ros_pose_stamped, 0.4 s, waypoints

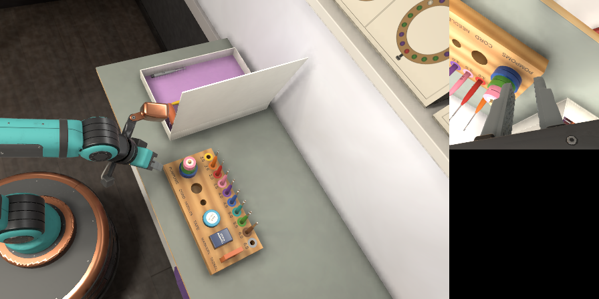R 444 -192 893, 48 -24 -84, -38 81 -45, 24. Camera 230 -516 1743, 43 25 -87, 74 -64 18
pose: {position: {x: 0.4438, y: -0.1923, z: 0.8933}, orientation: {x: -0.250, y: 0.927, z: -0.186, w: 0.210}}
gripper: {position: 0.0239}

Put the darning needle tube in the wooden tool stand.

pose: {position: {x: 0.5180, y: -0.0862, z: 0.8977}, orientation: {x: -0.432, y: 0.885, z: -0.162, w: 0.057}}
